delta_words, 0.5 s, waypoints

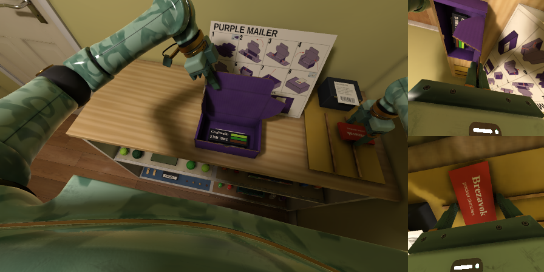R 579 539 312, 10 99 -1, -15 0 -99, 89. L 38 363 380, 49 86 -11, 21 0 98, 3. Base. Camera 571, 0 88 48, 100 0 0

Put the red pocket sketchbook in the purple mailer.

R right 1 down 1 close 53 L right 0 tipaway 0 close 3 B500500500
